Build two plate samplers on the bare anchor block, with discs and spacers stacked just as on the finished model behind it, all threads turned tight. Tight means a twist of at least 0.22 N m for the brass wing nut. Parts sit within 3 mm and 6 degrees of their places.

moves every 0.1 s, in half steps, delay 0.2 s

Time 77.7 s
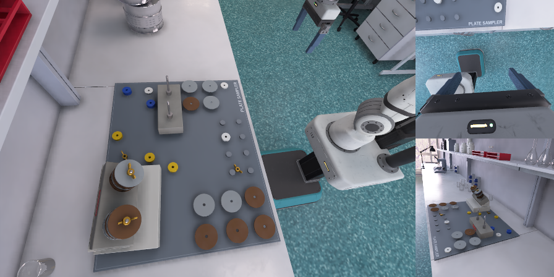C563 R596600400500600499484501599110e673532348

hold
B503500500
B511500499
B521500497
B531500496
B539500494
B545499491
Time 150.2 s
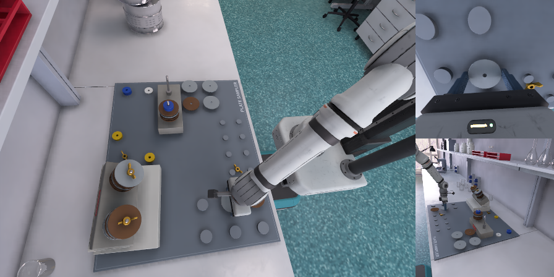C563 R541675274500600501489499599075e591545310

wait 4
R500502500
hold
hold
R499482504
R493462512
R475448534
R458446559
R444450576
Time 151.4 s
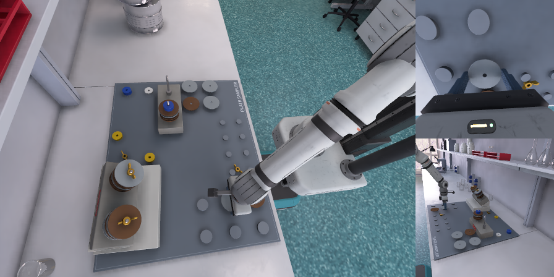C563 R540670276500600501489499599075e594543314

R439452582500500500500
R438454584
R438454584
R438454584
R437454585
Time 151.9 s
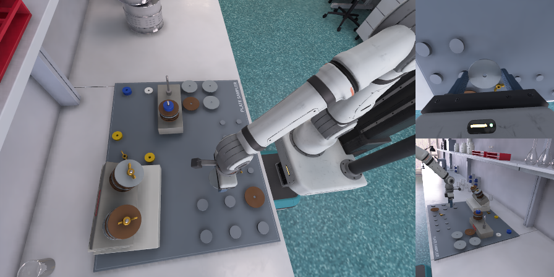C563 R524656298501600500489500599075e593541325

R437454585
R440454585
R438454584
R438456584
R437456585
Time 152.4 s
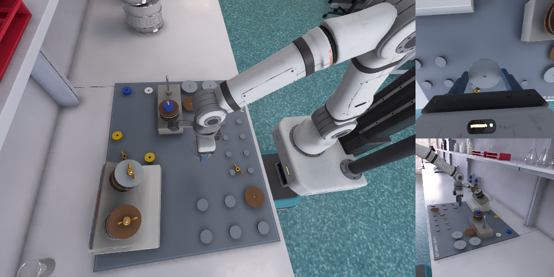C563 R509645317501600500488500599075e589542333

R438460586
R436472587
R434486588
R436504587
R441514581
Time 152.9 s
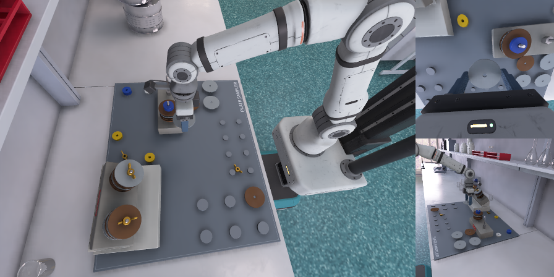C563 R491636342501600500488501599075e579547341

R456518562
R470514540
R487506520
hold
hold
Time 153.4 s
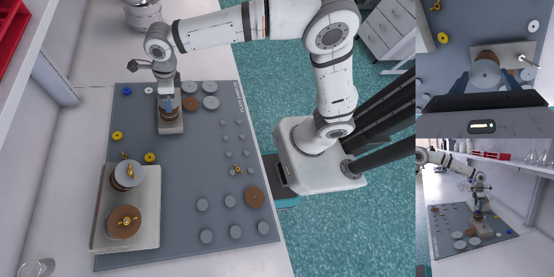C563 R481639356500600500488500599075e570554347

hold
hold
R500506500
R498514499
R498518499
R500520500
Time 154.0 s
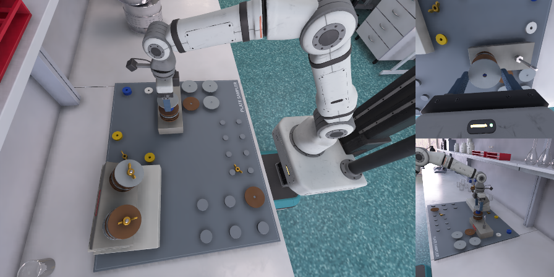C563 R480641356500600500488500599075e569554347

R502522501
R500522500500500500513
R500514500
hold
hold
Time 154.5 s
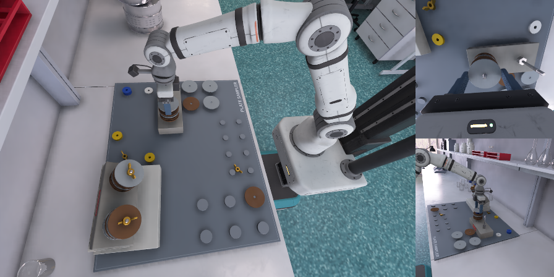C563 R480646356500600500488500599082e568555347

hold
hold
R503480497
R508460493
R526454480500494500500
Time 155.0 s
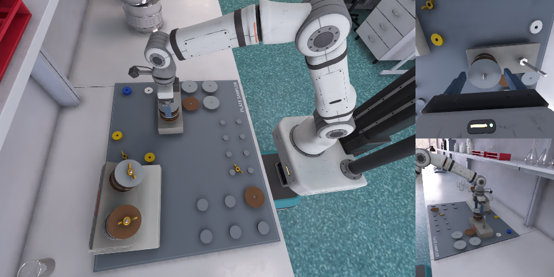C563 R481645356500600500488500599088e568555347

R548464466500486500472
R568480450500480500500
R583494438500476500500
R589510433500474500500
R589522433500476500500
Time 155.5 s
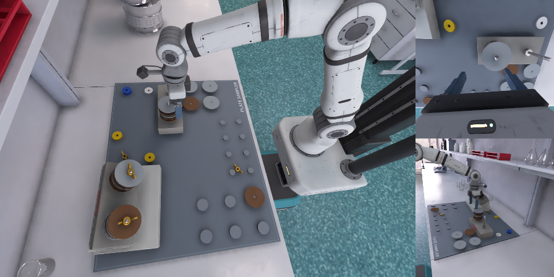C563 R494638346500600500476500597079e581545342

R585534435500478500500
R583542438500480497500
R582548440500480497500
R582550440498480499500
R582550440500480500500
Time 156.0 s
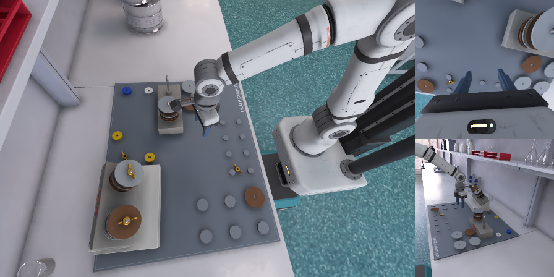C563 R518648328500600501455499590060e596539337

R580550439500480500500
R580550439498480499500
R580548439498480499500
R578546442498482499500
R571544447498482499500
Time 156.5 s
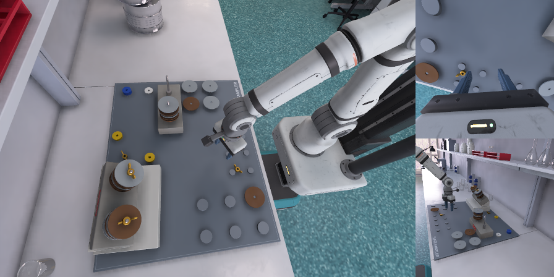C563 R539661312500600501440499580060e603537332

R555534460498486499500
R538524472500492500500
R520512485500496500500
R507504495
hold
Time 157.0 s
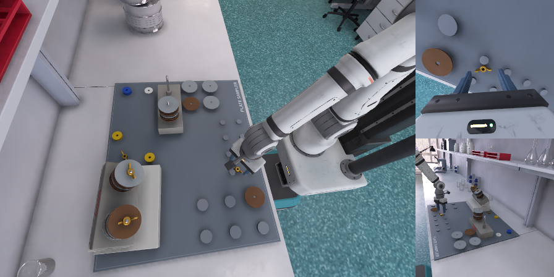C563 R550667304500600501434499575060e605536328

hold
hold
hold
R500516500
R500534500
R500542500
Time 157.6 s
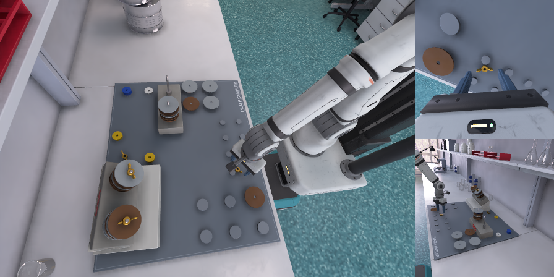C563 R550668305500600500433500575060e604537328

R502536501
R502520501
R500508500
hold
R500500500500500500472
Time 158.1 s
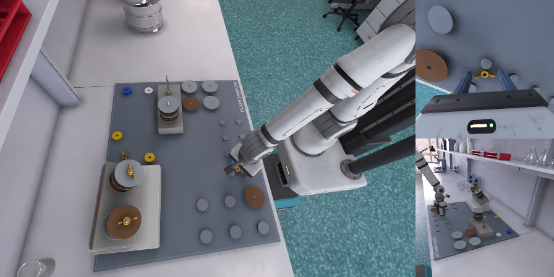C563 R550675305500600501433500575060e598539325

hold
hold
hold
hold
hold
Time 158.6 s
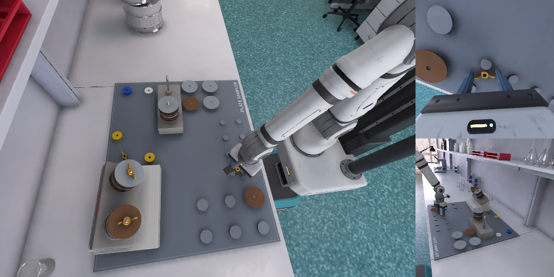C563 R550676305500600501433500575043e598539325

hold
hold
R497480503
R491460508
R472446522
R450446537
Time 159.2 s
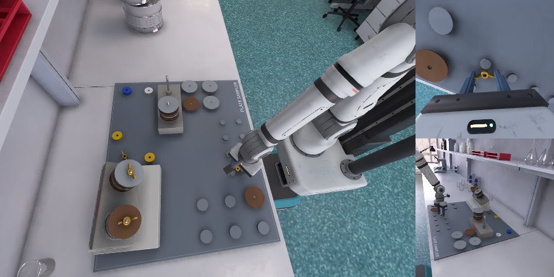C563 R549672305500600500433500575042e601538327

R430448549500498500500
R422448556
R422450558
R421450557
R421452557502498501500
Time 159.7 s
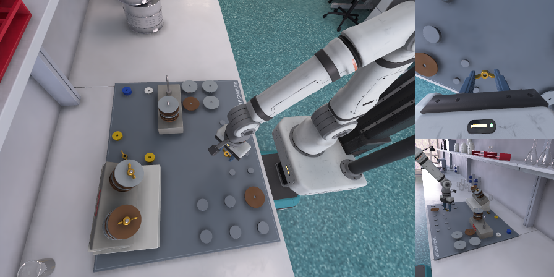C563 R530657319500600500433500574042e600537333

R422452556
R422452556
R421450557500498500500
R420450559
R421452557
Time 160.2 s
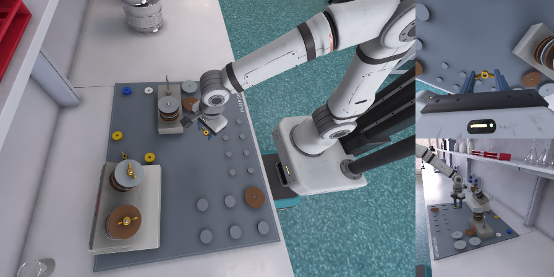C563 R510644333500600500431501573042e593540337

R420460559
R418468560502498501500
R420478559
R423486554
R441494542
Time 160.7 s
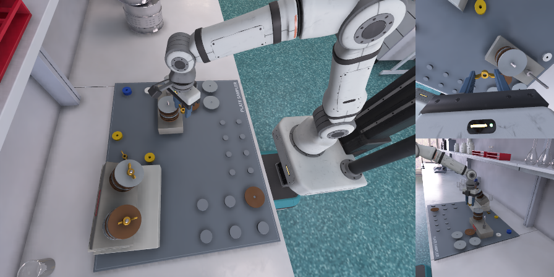C563 R491636347500600500431500572042e579547343

R459498529
R482500513
hold
hold
hold
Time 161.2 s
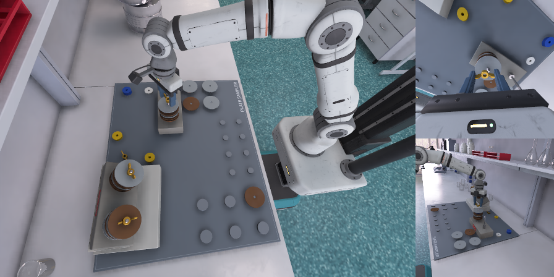C563 R481636353500600500431500572042e571552345

R498504509
R493510518
R495516516
R498516506
R501512498
R501512498
